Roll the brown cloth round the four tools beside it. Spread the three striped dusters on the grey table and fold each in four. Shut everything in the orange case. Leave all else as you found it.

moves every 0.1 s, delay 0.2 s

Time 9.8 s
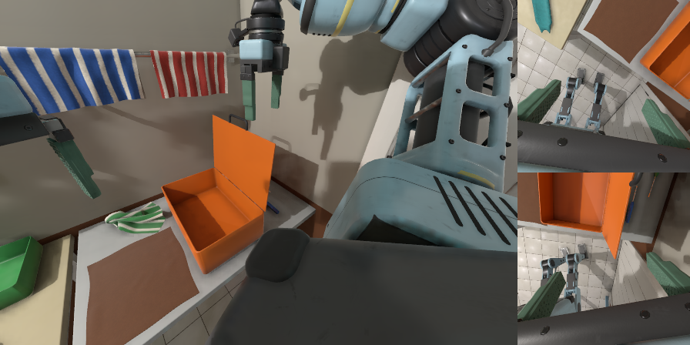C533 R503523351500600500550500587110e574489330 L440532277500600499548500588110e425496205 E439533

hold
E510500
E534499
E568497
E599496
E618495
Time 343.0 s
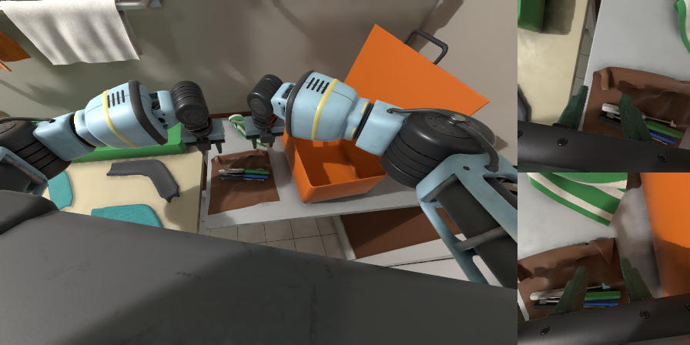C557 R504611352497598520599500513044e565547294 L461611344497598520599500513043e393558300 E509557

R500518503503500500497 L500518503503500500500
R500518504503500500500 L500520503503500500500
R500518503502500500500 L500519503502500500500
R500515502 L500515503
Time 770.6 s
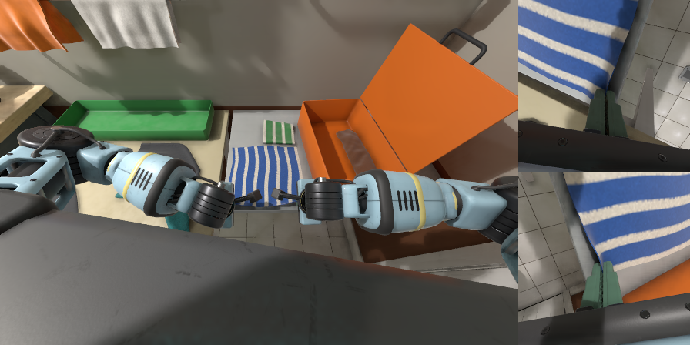C557 R532626303499594535498465594012e608563275 L477626302499594535502535406010e404563304 E509557

R500500491495500500500 L500500491495500500500
R500499491495500500500 L500499491495501500500
R500497491495500500504 L500497491495500500503
R500492494496500500500 L500492494496500500500
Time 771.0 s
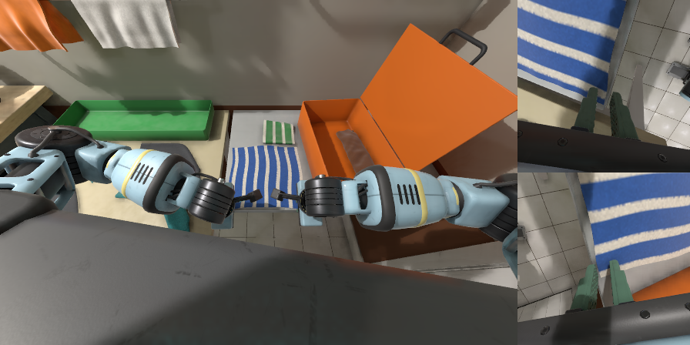C557 R532626300500596528498472596018e608563275 L477626299499596527502527404019e404563304 E509557

R500487498496500500500 L500488498497500500500
R500486500497500500500 L500487500497500500500
R500490500497500500500 L500490500497500500500
R500494500 L500494500
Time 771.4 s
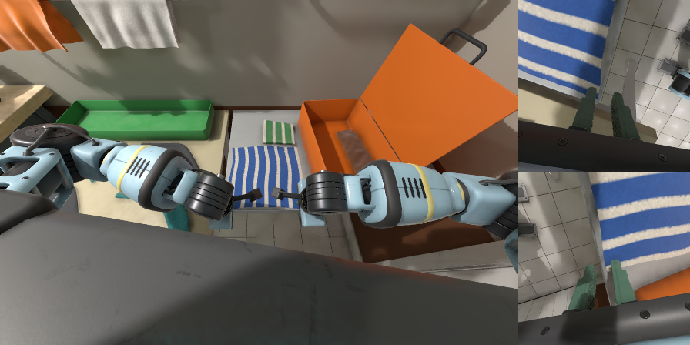C557 R532622298500598522498478598022e608560276 L477622297500598522502522402022e404561304 E509557

R500498501500501500503 L500498500500500500503
R500500500 L500500500500500500500
R500500500500500500500
hold
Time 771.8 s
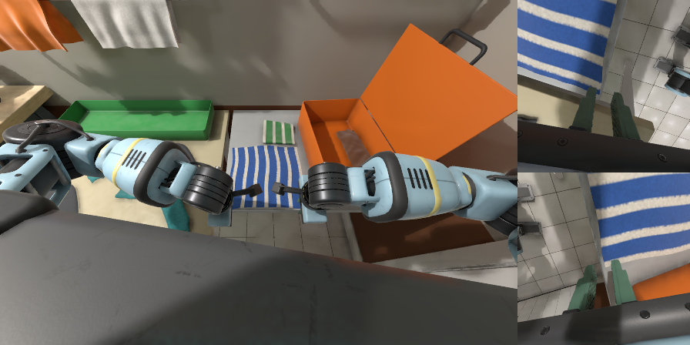C557 R532620298500598520499480598025e608559276 L477620297500598520502520402025e404560304 E509557

hold
R499500501499503500500 L501499505499503500500
R497499501499506500500 L503498511498506501503
R494497502499510501500 L505496518497510501500
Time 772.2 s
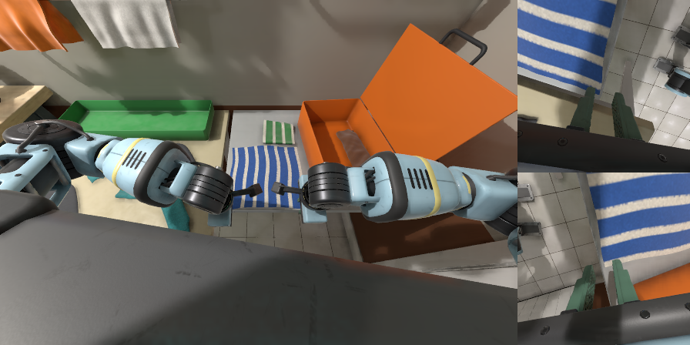C557 R532620298500598520500480598025e608559276 L478620297500598520500520402025e403560305 E509557

R492496504498513501503 L507495523496513501500e501487504
R491495504498515501500 L508494526496515501500e503484505
R491495504498516501500 L508495527496516502500
R491495504498517501500 L508495528496516502500
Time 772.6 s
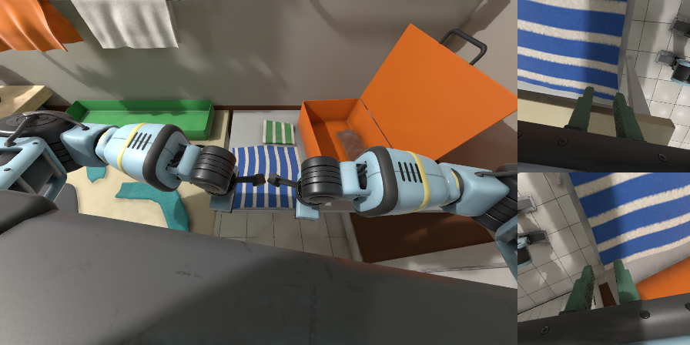C557 R529618299502599517518483597028e603561279 L480618306501599514482514403028e404555306 E509557

R491496503497516501504 L508494527496516501504
R491496504498516501500e488500507 L507494527495516501500
R491496504498516501500 L507494527495516502500
R491495504498516501500 L508495527496516501500
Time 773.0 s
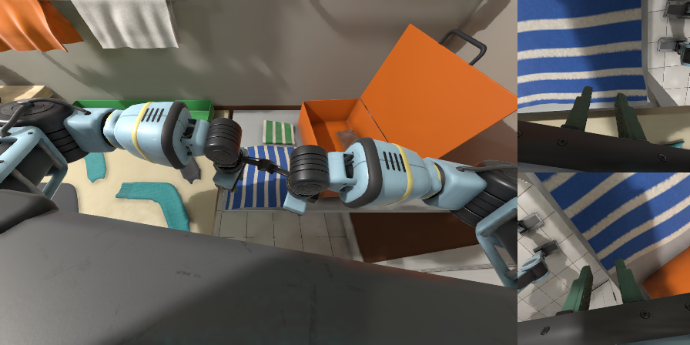C557 R525616301505599512541487590032e598562281 L483616319501600507459507409032e407551308 E509557

R491496503498516501500 L508495526497516501500
R491498503498516501500 L508497525497516501500
R491499504498516501503 L509499523498517501503
R490501504499516502500 L511501520499517501500
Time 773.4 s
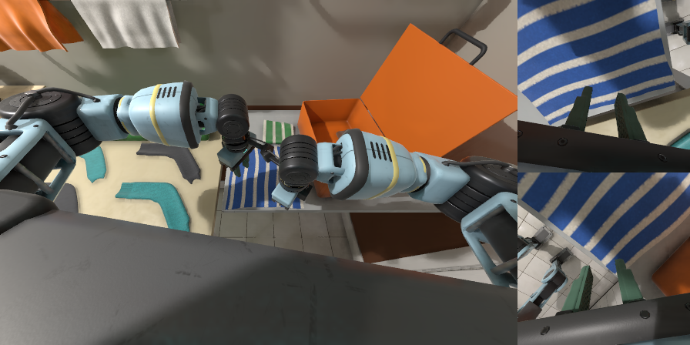C557 R521615303506599508562490578032e593563283 L487614330500600501438501421032e413549311 E509557

R490503503499516502500 L512503518500516500500
R490504503499516502500 L512504518501516500500e517498504
R490503503500516502500 L512504518501517500500e518496504
R489503503500517502500 L512503518500517500500e518499503
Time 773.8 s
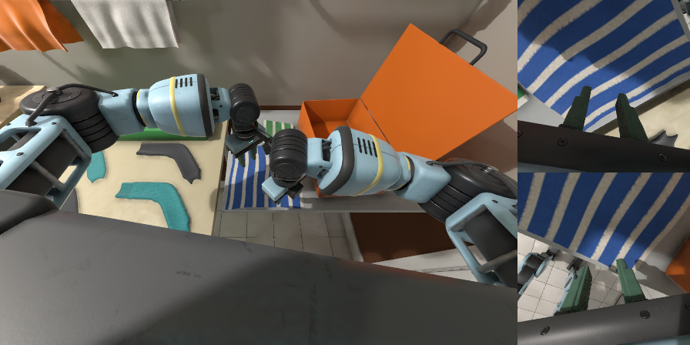C557 R517616304505600504579493560035e588566284 L492615338500600500421500439035e421549313 E509557

R490504503499517502500 L512503518500516500500
R490504504499516501500 L512504518500516500500
R490503504499516501500 L512504518501516500500
R489503503499516502500 L512504518501517499500
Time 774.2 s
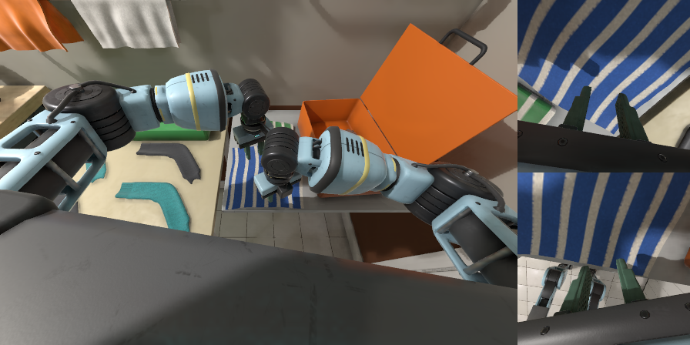C557 R513617306504600502592496539035e584569285 L497617346500600499408499461035e429549314 E509557

R490503503500516502500e492503501 L512503518500517499500
R490503504500516502500 L512503517500516500500
R490503504500516502500 L512504516501515500500
R492503502499512501500 L509503513501512500500
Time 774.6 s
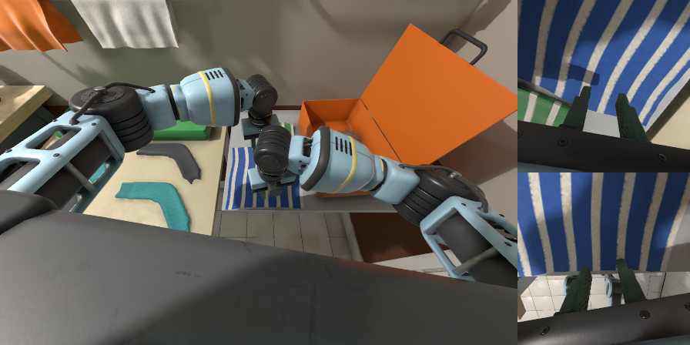C557 R508618307501600500599499515035e580570285 L502618354500600499401500485035e439550314 E509557

R495502501499508501500 L506502509500508500500
R497501501500504501500 L503501504500504500500
hold
R500500500
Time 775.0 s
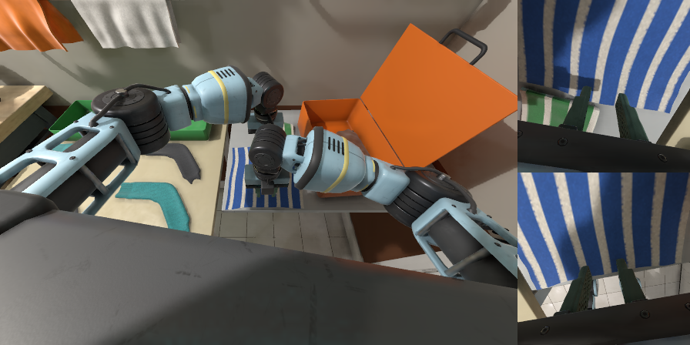C557 R506619308500600499600500502035e578572285 L505619358500600499400500498035e445551313 E509557

hold
hold
R500503499 L500503501
R499506498 L500507501
R499509497 L500510501500499500500
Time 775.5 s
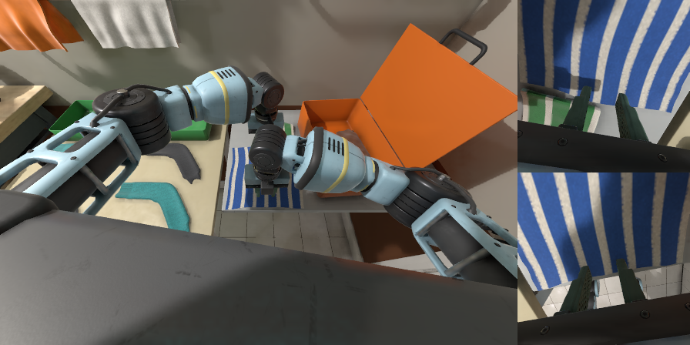C557 R505620308500600500600500502035e578572284 L505619358500600500400500498035e445551313 E509557

R499510497 L500510501
R499512497 L500511501500498500500
R499511497 L500511500
R499509498 L500510500501499500500
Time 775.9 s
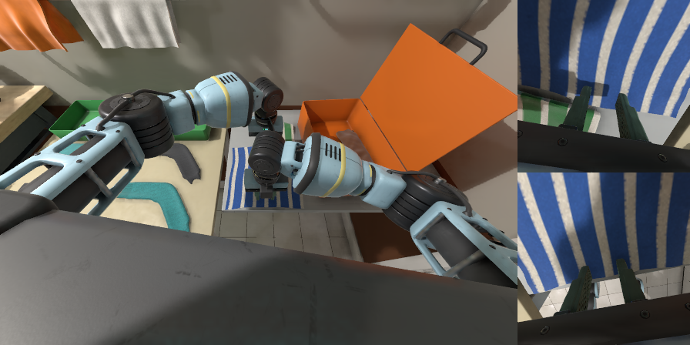C557 R505624307500600500600500502035e578575283 L505624359500600500400500496035e446553313 E509557

R499508498501500499500 L500507501
L500504500
R500501499500500500500 L500502500
R500500500
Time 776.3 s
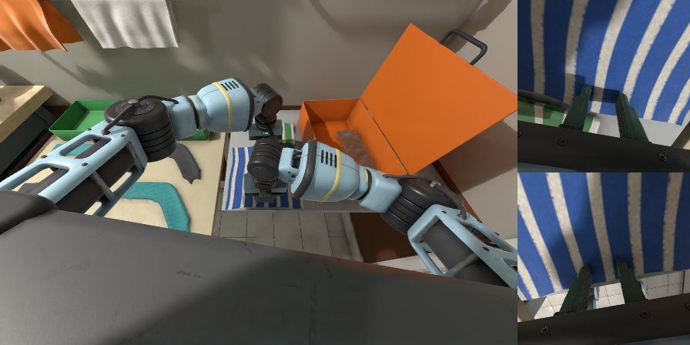C557 R505627306501600500600499502035e577576283 L505627359500600501400500495035e446555312 E509557

hold
hold
R500501500 L500501500
R500502500 L500502500
R500503500 L500503500
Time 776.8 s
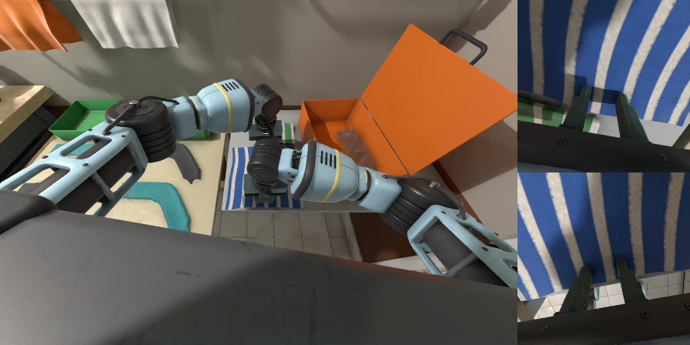C557 R505627306500600500600500502035e577576283 L505627359500600501400500495035e446555312 E509557

R500504500500500500497 L500503500
R501504500500500500490 L500504500
R501504500500500499496 L500504500500500500493
R501503500500500499504
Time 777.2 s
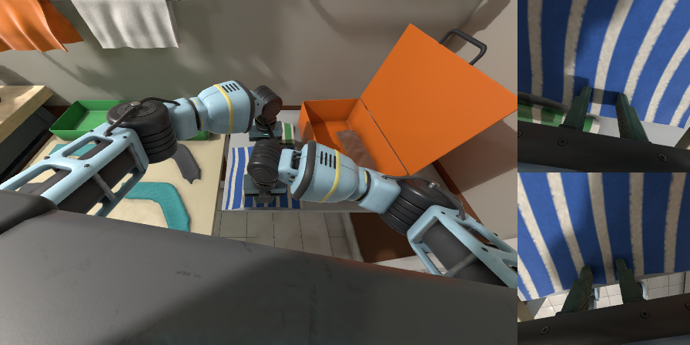C557 R504628306499600500600501502025e577577283 L505628359500600501400500495035e447556312 E509557

R501503500
hold
R501503500500500500494 L499503500499500500495
hold
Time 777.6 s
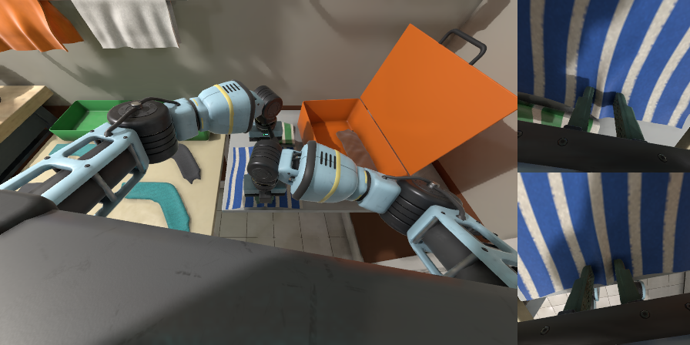C557 R504628306500600500600500502029e577577283 L505628359500600501400500495028e447556312 E509557

hold
hold
R501503500500500499495 L500503500500499500495
hold
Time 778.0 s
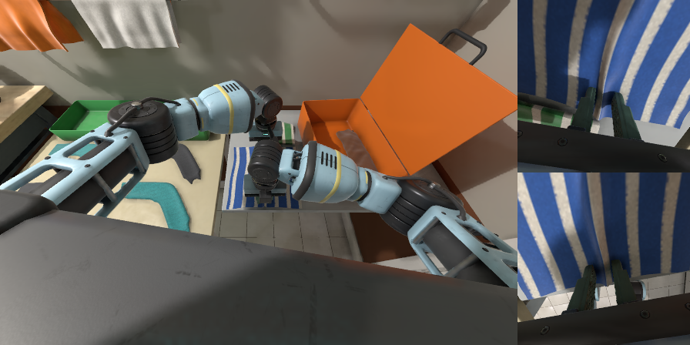C557 R504628306499600500600501502023e578577282 L505628359500600500400500495023e447556312 E509557

R501503500500500499495 L499503500500500500495
hold
R501503500499500499496 L499503501500500500496
hold
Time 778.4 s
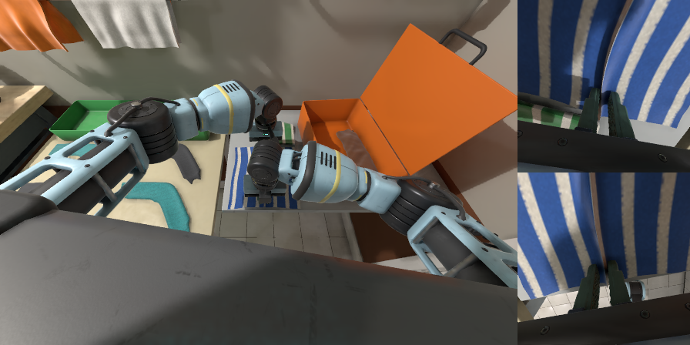C557 R504628306500600500600500502014e577577283 L505628359500600500400500495013e447556312 E509557

R501503501500500500497 L500503500500500500497
hold
hold
L499504500
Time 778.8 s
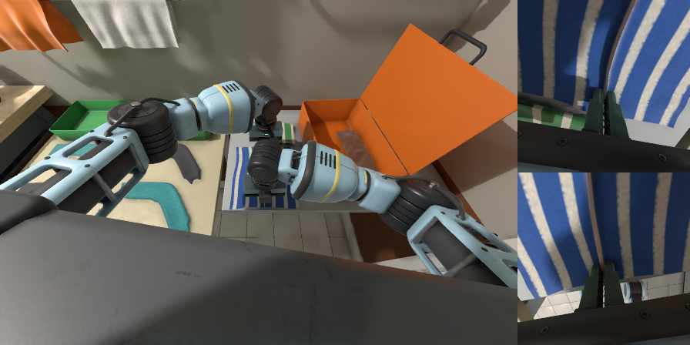C557 R504628306500600500600500502004e577577283 L505628359500600501400500495004e447556312 E509557

hold
hold
L499503500
R501503500
hold
L499504500
hold
hold
hold
L499503500
hold
hold
L499504500
hold
hold
hold
L499503500
hold
hold
L499504500
hold
hold
hold
hold
R501504500 L499503500
hold
R501503500
L499504500
hold
hold
hold
hold
L499503500
hold
hold
L499504500
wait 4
L499503500
hold
hold
L499504500
hold
hold
hold
R501504500
L499503500
R501503500
hold
hold
R501501500 L499502500
R501499500 L499499500
R501496500500500499495 L498495500499501500500
R501492500 L498491499499502500495
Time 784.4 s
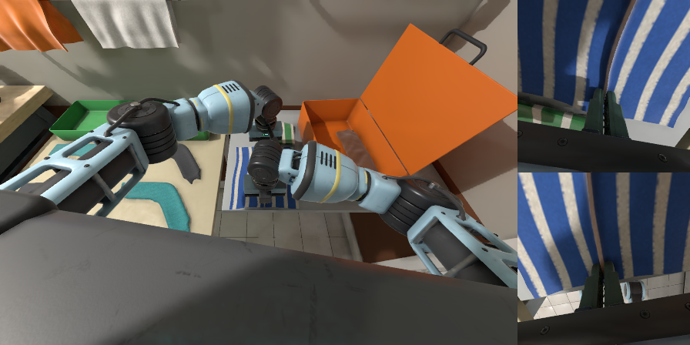C557 R505627306500600500600500502004e577577282 L505628359500600501400500495004e446556312 E509557

R501490499 L498489499
R502489500500501500500 L499488499500501500500
R504485500500501499500 L502484500500501499500
R506480500 L504480500
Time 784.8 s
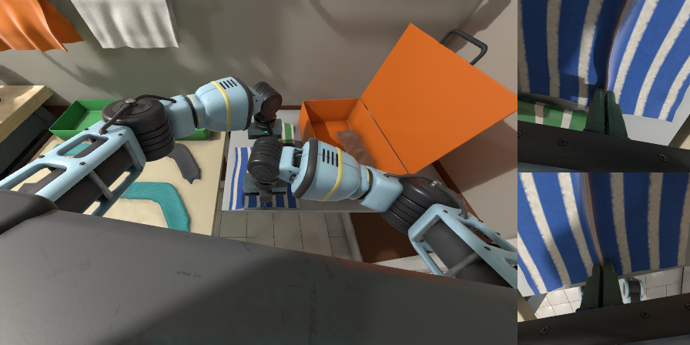C557 R505624306501600500600499502003e578575283 L504624358500600500400500497002e444554313 E509557

R507476500500500498500e505481508 L506477500500501498500
R507475500e506472511 L508476499
R507475501500500498500e507469511 L508474500499500498500
R509475501499500498500e507470509 L509475500499500498500
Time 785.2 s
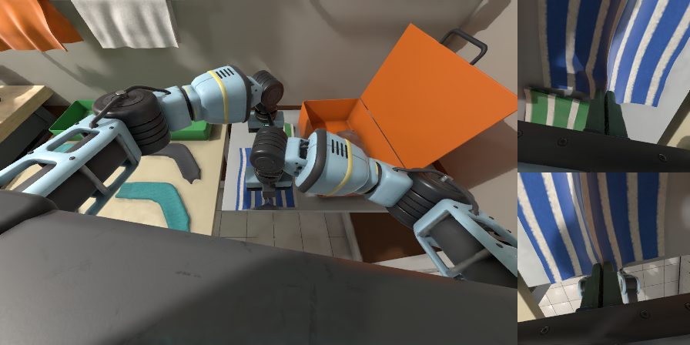C557 R508615306503600500600497502003e580567286 L506615358502600500400502498002e444549314 E509557

R511476500499500498500e509470507 L512477500500500498500
R514478500500500498500e512471504 L515479500500500498500
R519481500500500497500e515477501 L519481500500500498500
R523483501e517478499 L523483500500500497500
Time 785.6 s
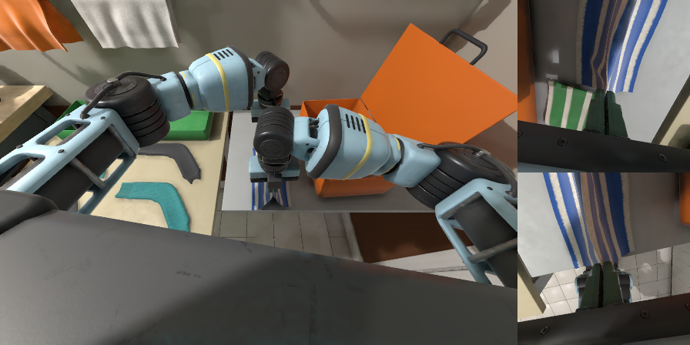C557 R512605306506600500600494501003e584555289 L511605358505600499400505498002e447544314 E509557

R524485501500500498500e519477497 L524485500
R522485501500499498500e517480496 L523485501501500498500
R517488500500499498500 L518489500501500498500
R512493500500500498500 L512494500
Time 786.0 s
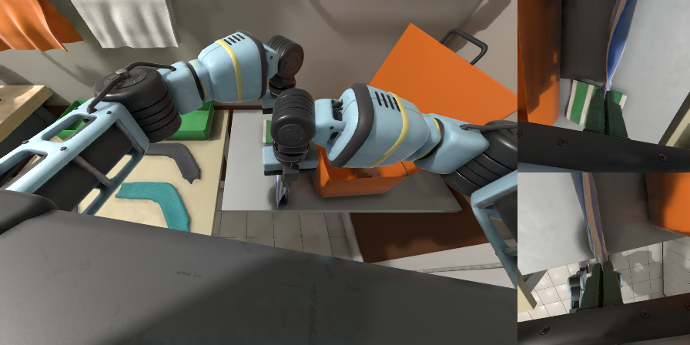C557 R522597306509600500600491501003e592545288 L520597359508600499400508498002e456541313 E509557

R506496501 L506496500500500499500
hold
hold
hold
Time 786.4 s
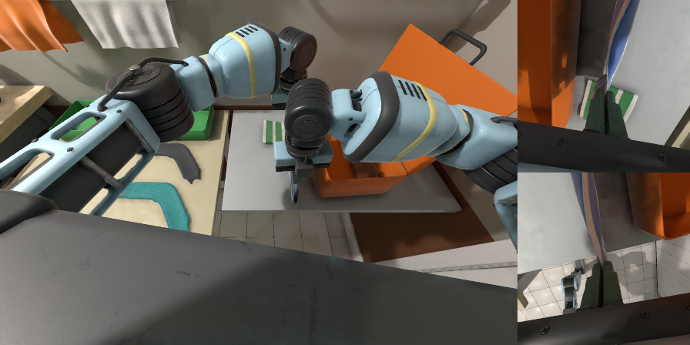C557 R526595306511599500599489502003e594544287 L525595359510600500401510498002e459540312 E509557

hold
hold
hold
hold
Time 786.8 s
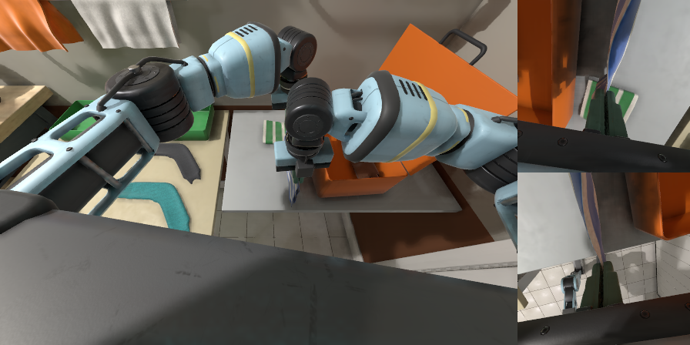C557 R526595306511599500599489502003e594544287 L525595359510599500401510498002e459540312 E509557

hold
hold
hold
hold
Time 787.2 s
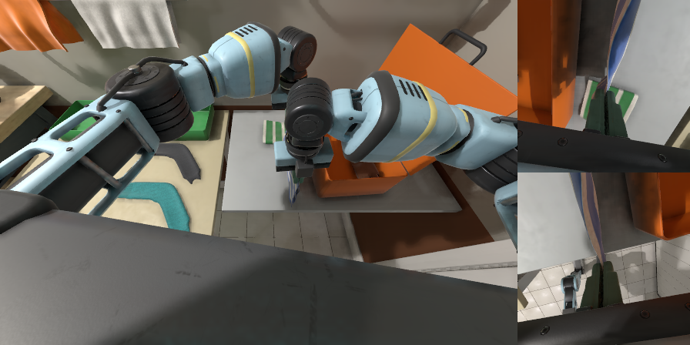C557 R526595306511599500599489502003e594544287 L525595359510599500401510498002e459540312 E509557

hold
hold
R501501500 L501501501
R503503500 L502503501
R505505499 L504505500500500499500
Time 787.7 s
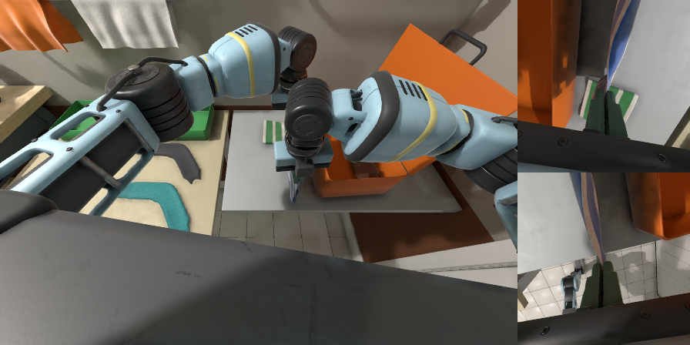C557 R526595306511599500599489502003e594544287 L525595359510599500401510498002e459540312 E509557

R505507499500500499500 L505507499
R503508500500500498500 L504508499500500498500
R500509500500500497500 L500509500500500497500
R495509500500500496500 L494509501500500496500
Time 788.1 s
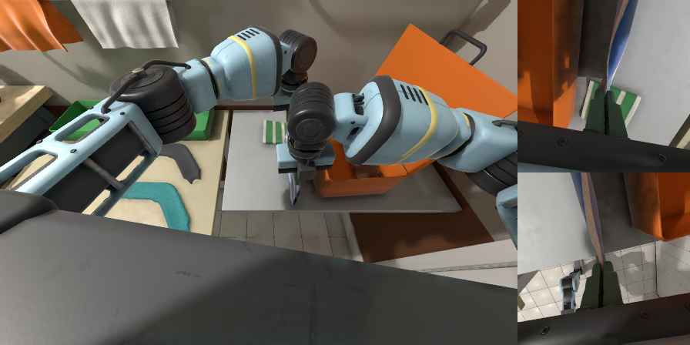C557 R528597306511599500599489502003e595545287 L527597359511599500401511498002e460542311 E509557

R490509500500500496500 L490509500500500496500
R487509500500500495500e481495508 L487509500500500495500
R485510499500500495500e478489509 L486510500500500495500
R484510500500500495500e477494508 L485511500500500494500
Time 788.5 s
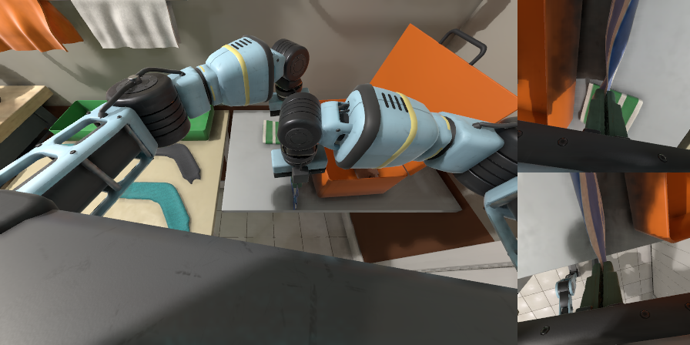C557 R525601306517599500599483502003e589546289 L524601359517599500401517498002e452546313 E509557

R484513499500500495500e475502507 L484514500500500494500
R483516499500500494500 L483515500500500494500
R482517500501500494500 L483517500500500494500e474510500
R482517500501500494500 L483517500500500494500
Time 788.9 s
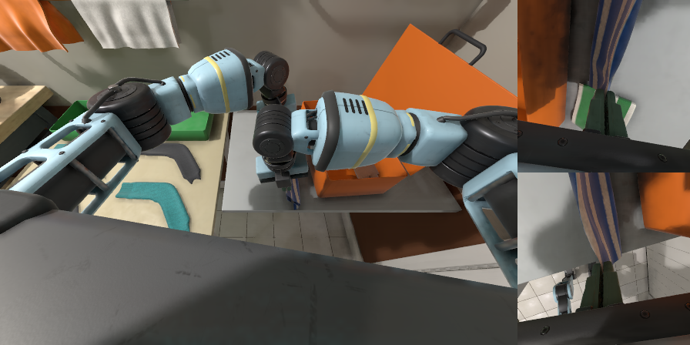C557 R518606306525597500597475502003e578545292 L517606359525597501403525498002e440551314 E509557

R482517499500500494500 L482518500500500494500
R482517499500499494500e469502502 L482518500500500494500
R482517499500499494500e468496502 L483517500500500493500
R483516499500500494500e468499500 L483516500500500493500
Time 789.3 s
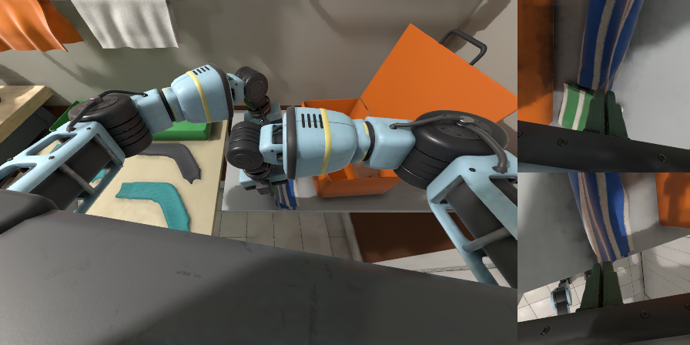C557 R511614306534594500594466502003e565548294 L510614358533594501406533498002e429556312 E509557

R483515499500500494500 L483516500500500493500
R484513499500500494500 L485514500500500494500
R486513499500500495500 L486514499500500495500
R489511499501500496500 L489510500500500496500
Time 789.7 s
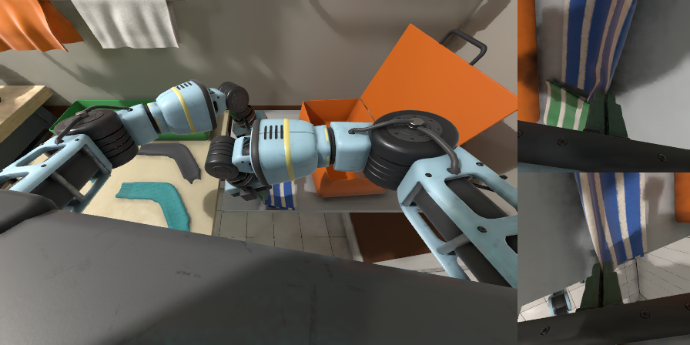C557 R503621306542591500591458502003e551550293 L502621358543590501410543498002e420562309 E509557

R492508499501500497500 L491509500500500497500
R495506500 L495506500
R497504500 L497504500500500499500
hold
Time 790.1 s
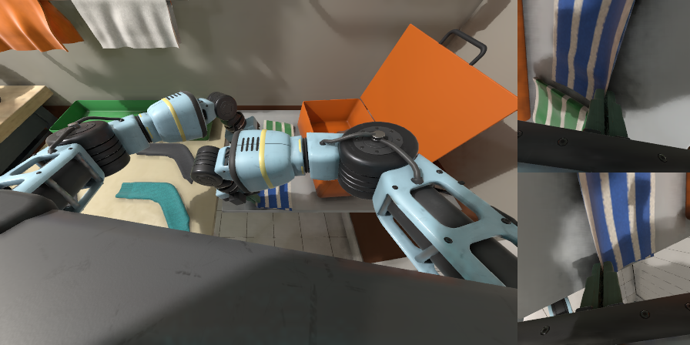C557 R499625305548588501588452501003e544553291 L498626358547588500412547498002e416565307 E509557

hold
hold
R500500500499500499510 L500500500500500500510
R500500500499500499506 L501499500500500500506
R501499500
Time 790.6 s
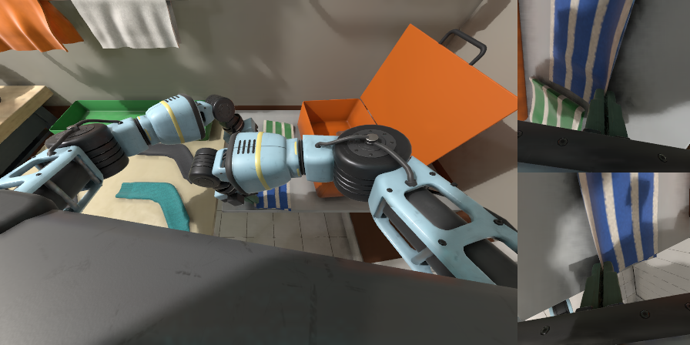C557 R499626305548588501588452502003e543553291 L497626358548588500412548498002e415565307 E509557

R501498500500500500506 L502498500501500500504
R501498501 L502498500
R501498500500500500508 L501498500500499500508
R500498500 L499498500
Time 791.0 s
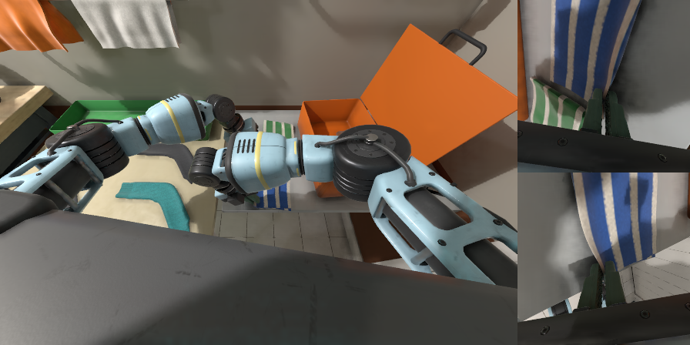C557 R499625305548588500588452502013e543553291 L498625358548588501412548499012e415565307 E509557

R498498500 L497498500500500500500
R495497500500500501500 L495497500
R493496500 L493496500500500501500
R492495500500500502500 L492495500500500502500
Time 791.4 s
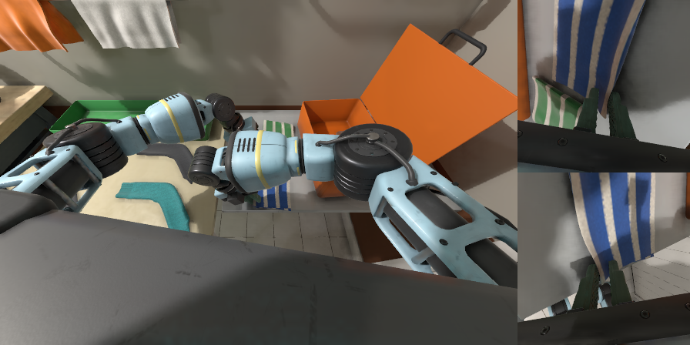C557 R498625305548588500588452502016e543552291 L497625358548588501412548498015e414564307 E509557

R492494500500500503504 L493494500500500503505
R493491500500500506500 L493491500500500506500
R495488500500500508503 L494487499500500509500
R497488500500500508500 L497487500500500508500
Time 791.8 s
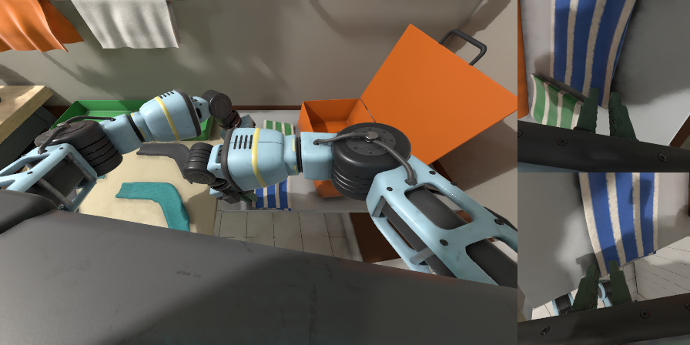C557 R495622305544590500590456502020e543551291 L494622358544590501410544498020e413562308 E509557

R498491500500500506500 L498491500500500506500
R498495501
R499498501500500501500 L499499500500500501503
R500500500 L500500500
